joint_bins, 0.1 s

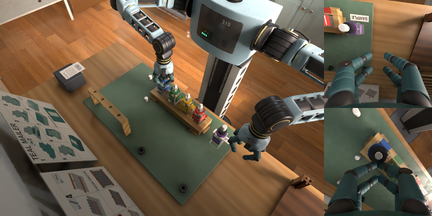R joints 99 38 -104 128 -89 79 132, 338 -86 945, -1 0 -100, -73 69 0, 0, tips 18 -7 128, 19 5 126, -19 6 127, -19 -6 127. L joints 124 80 -117 114 -82 94 128, 410 363 1025, 0 0 -100, -9 100 0, 24, tips 18 20 131, 19 -20 131, -19 -20 131, -19 20 131. Torso joints 705. Base. Camera 793 360 1659, -40 -40 -83, -71 70 1

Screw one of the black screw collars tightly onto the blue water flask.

128 128 128 128 128 128 128 56 128 121 129 128 136 130 128 136 130 128 120 130 128 128 128 128 128 128 128 55 128 128 128 128 128 128 128 128 128 128 128 128 128 128 128 128
